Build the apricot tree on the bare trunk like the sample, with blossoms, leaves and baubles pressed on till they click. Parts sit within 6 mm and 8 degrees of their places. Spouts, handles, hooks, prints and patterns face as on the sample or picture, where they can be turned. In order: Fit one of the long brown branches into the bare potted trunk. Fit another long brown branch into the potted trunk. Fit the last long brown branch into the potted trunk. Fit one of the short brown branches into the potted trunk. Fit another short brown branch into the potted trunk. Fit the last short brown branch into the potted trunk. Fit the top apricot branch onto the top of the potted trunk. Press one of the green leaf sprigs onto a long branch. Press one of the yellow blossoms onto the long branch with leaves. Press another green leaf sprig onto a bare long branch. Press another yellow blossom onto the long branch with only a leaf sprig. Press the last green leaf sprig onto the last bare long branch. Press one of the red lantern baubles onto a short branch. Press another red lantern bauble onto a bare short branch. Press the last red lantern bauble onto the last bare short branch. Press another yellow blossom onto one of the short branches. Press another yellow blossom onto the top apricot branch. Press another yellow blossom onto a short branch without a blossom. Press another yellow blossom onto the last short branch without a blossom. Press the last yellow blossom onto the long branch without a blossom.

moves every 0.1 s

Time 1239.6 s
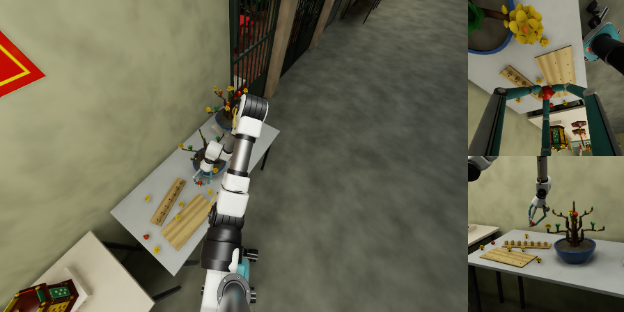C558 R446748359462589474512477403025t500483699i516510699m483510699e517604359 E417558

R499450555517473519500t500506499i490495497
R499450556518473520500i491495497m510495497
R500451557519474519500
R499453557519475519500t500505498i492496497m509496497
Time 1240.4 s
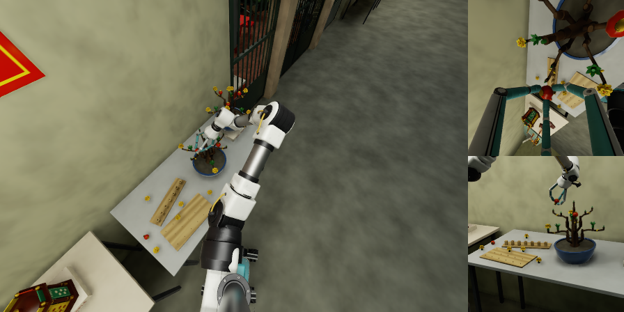C558 R444716399439577481563533430026t500482699i517511699m483511699e537610353 E417558

R496470566521481515500
R496478569520482515500i492496498
R497493569520483514500t500505498i492496498
R497511567519484513500t500506498i491496498m510495497
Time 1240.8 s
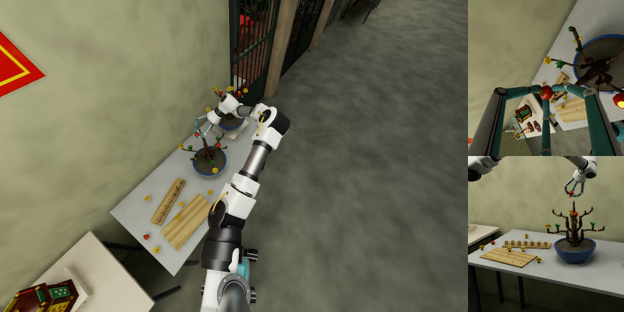C558 R443708422430570484568558455026t500482699i517510699m483510699e536622360 E417558

R497527558518487511500
R497537544516490509500t500507498i489494496m512494496
R497537529513492507500t500508498i488493496m513493496
R498532517509495505500
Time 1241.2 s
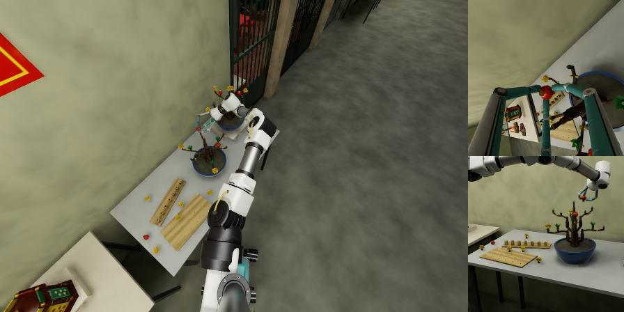C559 R442719439424564485565572477025t500482699i517510699m483510699e529640368 E417558

R499521509506497503500i489494496
R500511504504499501500
R500503500t500507498m511494496
hold
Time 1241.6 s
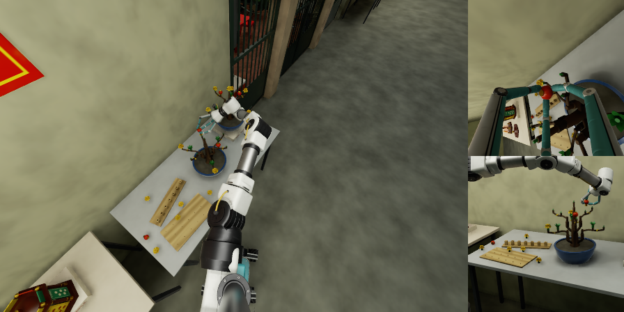C559 R441724442423563486564575483025t500482699i517510699m483510699e526644369 E417558

Rt500506499i490495497
hold
R501499497
R503503494501500500500m511495497
